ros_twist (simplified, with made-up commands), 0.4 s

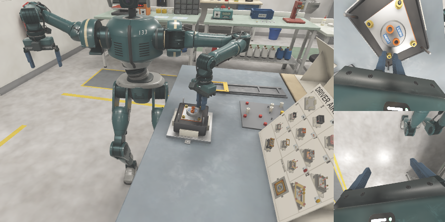R 250 -379 235, 0 0 -100, -18 98 0, 110. L 343 342 88, 0 0 -100, -79 -61 0, 18. Base. Camera 1163 213 604, -83 -3 -56, -4 100 1

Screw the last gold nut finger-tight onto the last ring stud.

right_twist: {linear: {x: 0.000, y: 0.000, z: 0.000}, angular: {x: 0.00, y: 0.00, z: 0.00}}
right_gripper: {position: 0.110}
left_twist: {linear: {x: 0.001, y: 0.000, z: 0.002}, angular: {x: -0.02, y: -0.02, z: 2.19}}
left_gripper: {position: 0.018}
cmd_vel: {linear: {x: 0.000, y: 0.000}, angular: {z: 0.000}}
